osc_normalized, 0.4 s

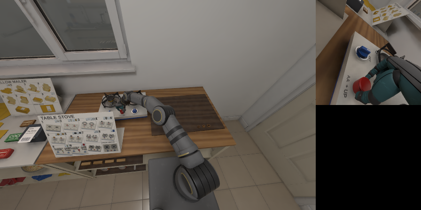R 565 390 88, 0 0 -100, 43 90 0, 19, tips 12 17 105, 13 60 105, 6 37 59. Base. Head -6 49. Camera 18 152 754, 66 -7 -75, -10 -100 0

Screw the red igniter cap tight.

[0.000, 0.001, -0.007, 0.000, 0.000, 0.000, 0.72, -0.118, 0.052, -0.006, 0.101, -0.050, 0.001, 0.000, 0.000, 0.000, 0.000, 0.000, 0.000, 0.000, 0.000]
